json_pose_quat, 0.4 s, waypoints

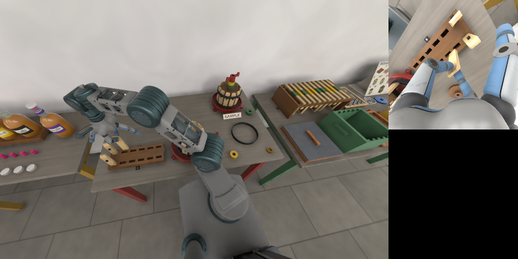R 453 473 187, 1 0 -100, 100 -1 1, 6, tips 0 -12 156, 113 0 146, 0 13 156, -114 0 146. Base. Head -12 54. Camera 11 150 760, 58 -12 -81, -21 -98 0
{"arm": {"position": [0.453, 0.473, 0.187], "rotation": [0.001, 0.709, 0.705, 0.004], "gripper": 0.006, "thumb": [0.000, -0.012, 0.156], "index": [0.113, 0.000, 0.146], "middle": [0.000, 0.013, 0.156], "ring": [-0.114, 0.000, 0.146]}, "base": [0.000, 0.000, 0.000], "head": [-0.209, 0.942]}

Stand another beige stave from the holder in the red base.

{"arm": {"position": [0.459, 0.359, 0.200], "rotation": [0.000, 0.582, 0.813, 0.001], "gripper": 0.000, "thumb": [0.000, 0.001, 0.149], "index": [0.105, 0.000, 0.152], "middle": [0.000, -0.007, 0.144], "ring": [-0.105, 0.000, 0.151]}}
